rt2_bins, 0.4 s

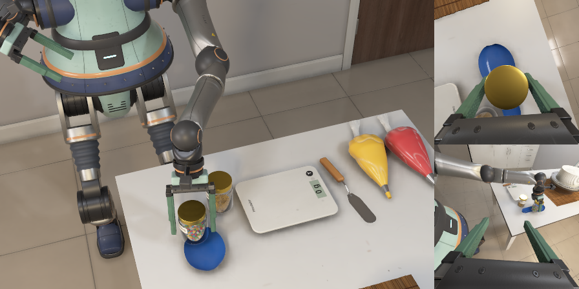R 306 -122 312, 34 76 -55, 92 -40 2, 80. L 672 87 53, 38 -9 -92, -22 -98 1, 80. Camera 1558 -74 1182, -70 18 -69, 28 96 -4

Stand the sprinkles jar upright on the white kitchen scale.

0 128 128 128 128 128 128 0 128 128 128 128 128 128 128
